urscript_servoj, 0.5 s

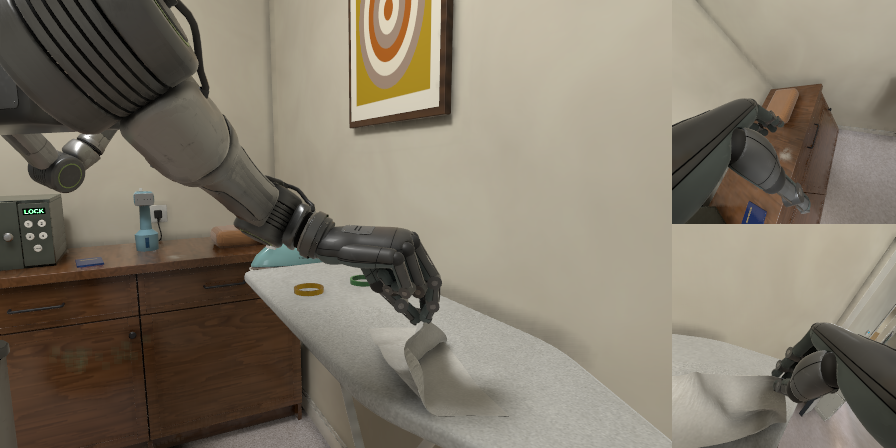R joints -55 45 127 -33 -81 122, 107 -692 999, 18 -46 -87, 3 -88 48, 0, tips 17 43 149, 28 59 149, 8 59 150, -12 50 68, -26 49 62. L joints 42 18 102 15 -105 14, 729 265 1195, 0 0 -100, -100 0 0, 114, tips 18 13 147, 25 -124 148, 5 -124 149, -15 -125 145, -33 -123 122. Torso joints 941. Camera -483 -795 1205, 92 35 -15, 35 -93 -1
servoj([-0.9514, 0.7770, 2.2101, -0.5818, -1.4068, 2.1213]) # right
rq_move(255) # right
set_thumb([0.017, 0.043, 0.149]) # right
set_index([0.028, 0.059, 0.149]) # right
set_middle([0.008, 0.059, 0.150]) # right
set_ring([-0.012, 0.050, 0.068]) # right
set_little([-0.026, 0.049, 0.062]) # right
servoj([0.7291, 0.3071, 1.7752, 0.2535, -1.8288, 0.2488]) # left
rq_move(0) # left
set_thumb([0.018, 0.013, 0.147]) # left
set_index([0.025, -0.124, 0.148]) # left
set_middle([0.005, -0.124, 0.149]) # left
set_ring([-0.015, -0.125, 0.145]) # left
set_little([-0.033, -0.123, 0.122]) # left
set_torso([0.941])

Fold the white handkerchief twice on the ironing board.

servoj([-1.0713, 1.1933, 2.1134, -0.1767, -1.1918, 2.4847]) # right
set_thumb([0.019, 0.061, 0.143]) # right
set_index([0.026, 0.051, 0.146]) # right
set_middle([0.007, 0.051, 0.146]) # right
set_ring([-0.012, 0.051, 0.067]) # right
set_little([-0.025, 0.050, 0.060]) # right
servoj([0.7284, 0.3084, 1.7768, 0.2549, -1.8293, 0.2495]) # left
